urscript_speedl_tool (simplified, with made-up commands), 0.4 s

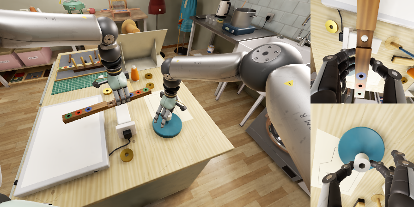R 69 571 462, -1 100 -1, -66 -2 -76, 32, tips 0 -26 144, 23 77 145, 0 24 147, -23 77 145. L -162 448 463, 1 100 -1, -46 1 89, 29, tips 0 25 144, 23 -22 146, 0 -22 146, -23 -22 146. Base. Head 8 46. Camera 671, 0 72 69, 100 0 0

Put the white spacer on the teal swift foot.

right: speedl(in_tool([0.000, -0.001, 0.053, 0.00, 0.00, 0.00]), a=5)
right: rq_move(219)
right: set_thumb([0.000, 0.000, 0.000])
right: set_index([0.000, 0.000, 0.000])
right: set_middle([0.000, 0.000, 0.000])
right: set_ring([0.000, 0.000, 0.000])
left: speedl(in_tool([0.000, 0.000, 0.000, 0.00, 0.00, 0.00]), a=5)
left: rq_move(226)
left: set_thumb([0.000, 0.000, 0.000])
left: set_index([0.000, 0.000, 0.000])
left: set_middle([0.000, 0.000, 0.000])
left: set_ring([0.000, 0.000, 0.000])
set_base([0.000, 0.000, 0.000])
set_head([0.00, 0.00])
